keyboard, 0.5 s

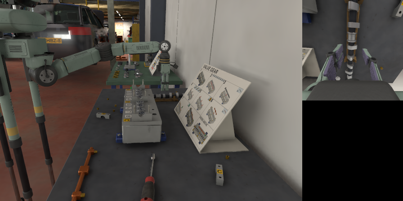R 84 326 1208, 0 100 0, -17 0 98, 54. Base. Camera 418, 1 33 94, 100 -2 0

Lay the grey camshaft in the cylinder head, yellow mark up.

> f43 s1 i1
